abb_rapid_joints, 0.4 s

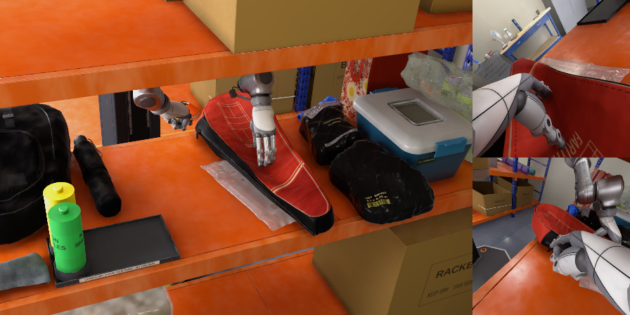R joints 66 90 -70 135 119 -46 -25, 431 -238 85, -22 8 -97, 26 97 2, 0, tips 27 85 102, 31 119 131, 6 43 71, -11 40 63. L joints 88 34 -95 103 49 -51 73, 654 -75 44, 1 0 -100, -83 56 0, 95, tips 10 2 135, 24 -110 135, 6 -109 135, -11 -104 132. Torso joints 689. Base. Camera 1664 -1295 1064, -56 62 -55, 72 69 5
T_ROB_R: MoveAbsJ [66.2,89.8,-70.3,134.8,119.5,-45.8,-24.5], vmax, fine, tool0;
T_ROB_R: g_MoveTo 0.0;
T_ROB_R: Set_thumb [27.2,85.3,102.2];
T_ROB_R: Set_index [31.5,118.7,131.2];
T_ROB_R: Set_middle [5.6,43.4,70.7];
T_ROB_R: Set_ring [-10.5,40.4,63.0];
T_ROB_L: MoveAbsJ [87.8,34.0,-94.6,103.3,49.0,-50.5,72.9], vmax, fine, tool0;
T_ROB_L: g_MoveTo 95.3;
T_ROB_L: Set_thumb [9.8,2.1,135.3];
T_ROB_L: Set_index [23.7,-110.0,135.3];
T_ROB_L: Set_middle [5.7,-108.7,135.4];
T_ROB_L: Set_ring [-11.4,-104.2,131.6];
Set_torso [688.9];
Set_base [0.0,0.0,0.0];

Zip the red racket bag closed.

T_ROB_R: MoveAbsJ [61.4,91.1,-67.1,135.7,122.4,-43.6,-46.2], vmax, fine, tool0;
T_ROB_R: Set_thumb [27.5,85.6,103.1];
T_ROB_R: Set_index [31.5,118.6,131.2];
T_ROB_R: Set_middle [6.0,43.1,69.8];
T_ROB_R: Set_ring [-10.5,40.5,63.0];
T_ROB_L: MoveAbsJ [87.4,33.9,-94.8,103.1,49.1,-50.1,72.6], vmax, fine, tool0;
T_ROB_L: g_MoveTo 99.2;
T_ROB_L: Set_thumb [8.9,5.7,134.5];
T_ROB_L: Set_index [24.7,-109.7,135.4];
T_ROB_L: Set_middle [6.1,-108.5,136.1];
T_ROB_L: Set_ring [-11.5,-104.3,131.6];
Set_base [0.2,0.0,0.0];
